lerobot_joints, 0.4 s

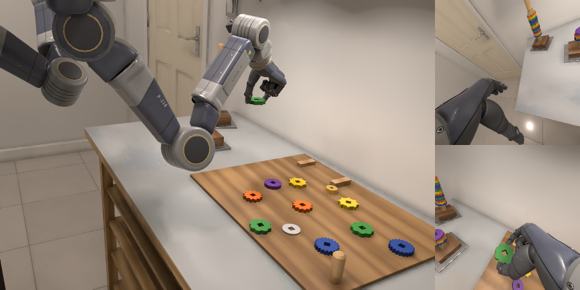R joints 54 42 -24 99 31 -95 24, 516 -411 225, 19 30 -94, 85 -53 0, 29, tips 16 16 124, 15 74 125, 7 45 63, -10 42 56, -22 42 51. L joints -53 62 61 113 -45 -97 -37, 489 163 240, 0 0 -100, -100 0 0, 96, tips 15 12 123, 21 -106 124, 4 -106 125, -13 -107 122, -28 -104 102. Torso joints 559. Base. Camera -504 -727 501, 86 36 -37, 40 -91 5
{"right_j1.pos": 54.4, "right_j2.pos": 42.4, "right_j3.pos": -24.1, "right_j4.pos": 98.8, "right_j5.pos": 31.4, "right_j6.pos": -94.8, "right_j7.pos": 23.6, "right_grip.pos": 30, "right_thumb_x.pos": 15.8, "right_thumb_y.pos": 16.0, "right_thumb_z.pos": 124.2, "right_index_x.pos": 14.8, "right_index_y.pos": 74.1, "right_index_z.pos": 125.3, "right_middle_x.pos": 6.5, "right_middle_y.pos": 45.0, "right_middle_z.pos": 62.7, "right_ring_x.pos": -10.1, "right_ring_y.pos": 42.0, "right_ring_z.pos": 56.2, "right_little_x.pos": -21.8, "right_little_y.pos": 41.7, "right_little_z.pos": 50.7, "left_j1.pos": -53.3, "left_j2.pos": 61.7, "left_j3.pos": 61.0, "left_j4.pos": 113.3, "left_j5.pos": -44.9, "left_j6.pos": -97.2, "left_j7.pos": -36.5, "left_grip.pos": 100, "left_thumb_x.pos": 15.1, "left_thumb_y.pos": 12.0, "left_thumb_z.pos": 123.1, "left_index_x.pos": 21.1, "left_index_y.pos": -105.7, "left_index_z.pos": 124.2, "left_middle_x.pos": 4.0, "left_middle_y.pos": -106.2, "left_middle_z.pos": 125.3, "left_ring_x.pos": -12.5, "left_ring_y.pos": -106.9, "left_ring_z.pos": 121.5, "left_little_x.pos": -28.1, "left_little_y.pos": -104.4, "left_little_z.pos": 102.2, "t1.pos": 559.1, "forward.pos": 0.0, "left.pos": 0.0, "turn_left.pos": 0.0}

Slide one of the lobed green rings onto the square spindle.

{"right_j1.pos": 43.7, "right_j2.pos": 52.3, "right_j3.pos": -24.5, "right_j4.pos": 92.2, "right_j5.pos": 37.9, "right_j6.pos": -96.7, "right_j7.pos": 23.9, "right_grip.pos": 14, "right_thumb_x.pos": 16.3, "right_thumb_y.pos": 31.0, "right_thumb_z.pos": 122.1, "right_index_x.pos": 16.5, "right_index_y.pos": 59.9, "right_index_z.pos": 122.9, "right_middle_x.pos": 6.5, "right_middle_y.pos": 45.1, "right_middle_z.pos": 62.6, "right_ring_x.pos": -10.2, "right_ring_y.pos": 42.2, "right_ring_z.pos": 56.0, "right_little_x.pos": -21.4, "right_little_y.pos": 41.7, "right_little_z.pos": 50.7, "left_j1.pos": -53.3, "left_j2.pos": 61.7, "left_j3.pos": 61.0, "left_j4.pos": 113.4, "left_j5.pos": -44.9, "left_j6.pos": -97.2, "left_j7.pos": -36.6, "left_grip.pos": 100, "left_thumb_x.pos": 15.1, "left_thumb_y.pos": 12.0, "left_thumb_z.pos": 123.1, "left_index_x.pos": 21.1, "left_index_y.pos": -105.7, "left_index_z.pos": 124.2, "left_middle_x.pos": 4.0, "left_middle_y.pos": -106.2, "left_middle_z.pos": 125.3, "left_ring_x.pos": -12.5, "left_ring_y.pos": -106.9, "left_ring_z.pos": 121.5, "left_little_x.pos": -28.1, "left_little_y.pos": -104.4, "left_little_z.pos": 102.2, "t1.pos": 559.1, "forward.pos": -0.2, "left.pos": -0.1, "turn_left.pos": 0.0}
